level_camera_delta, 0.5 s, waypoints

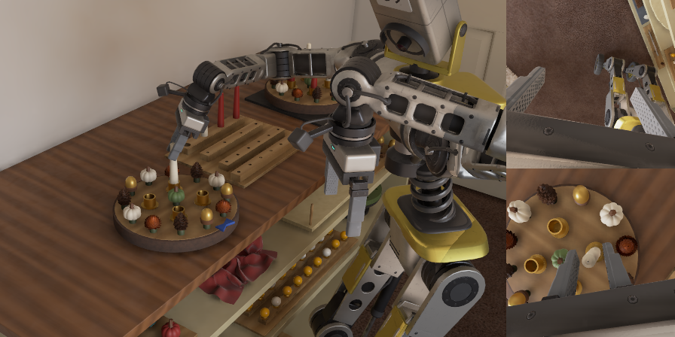R -168 765 1444, -42 91 -7, -18 0 98, 31. L 158 558 885, 0 100 0, -18 0 98, 110. Base. Camera 914, 2 49 87, 100 -3 0

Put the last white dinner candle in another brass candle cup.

R511443562500500500500 L500500500 B500500500
